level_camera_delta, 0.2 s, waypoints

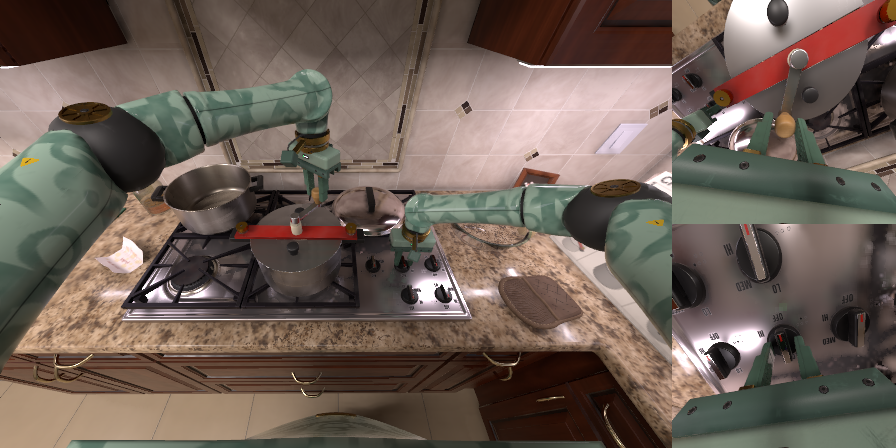R 205 561 402, -1 100 0, -100 -1 3, 30. L -47 334 443, 0 100 0, -77 0 64, 31. Base. Head 0 45. Camera 597, 0 71 71, 100 0 0

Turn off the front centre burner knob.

R499501500500501500514 L521501471500553500500 B500500500
